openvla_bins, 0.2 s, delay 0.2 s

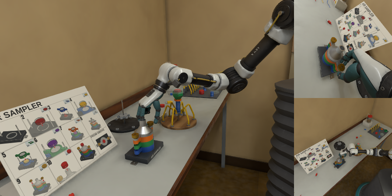R 14 101 916, 7 96 29, -94 16 -31, 31, tips 15 25 124, 23 72 126, 6 69 125, -10 40 66, -22 39 59. Base. Camera 461, -7 -96 -28

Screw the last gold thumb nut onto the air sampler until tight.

128 127 127 128 128 128 58 128 127 127 128 128 128 128 124 128 128 128 128 128 128 128 128 128 128
